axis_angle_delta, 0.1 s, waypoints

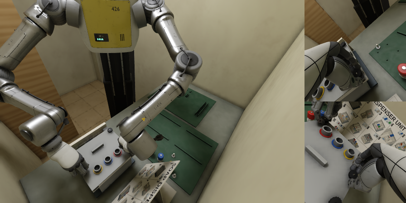R 626 -166 131, 0 0 -100, 67 74 0, 21, tips 16 33 134, 26 70 136, 7 70 136, -11 44 71. L 582 51 132, 0 0 -100, 87 50 0, 21, tips 16 -32 135, 26 -69 136, 7 -69 136, -11 -44 71. Base. Camera 924 49 752, -72 18 -67, 19 98 6

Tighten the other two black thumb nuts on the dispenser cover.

right position: 0.0 0.0 0.0; rotation: -0.07 0.06 -1.00 8.0; gripper: 0.1; thumb: 0.5 3.9 -1.9; index: -0.4 -2.3 -0.9; middle: -0.1 -2.1 -1.0; ring: 0.0 0.0 -0.3
left position: 0.1 0.0 -0.1; rotation: 0.01 0.01 -1.00 8.0; gripper: 0.1; thumb: 0.5 -4.1 -2.0; index: -0.3 2.2 -0.9; middle: -0.1 1.9 -1.0; ring: 0.0 0.0 -0.3
base: 0.0 0.0 0.0
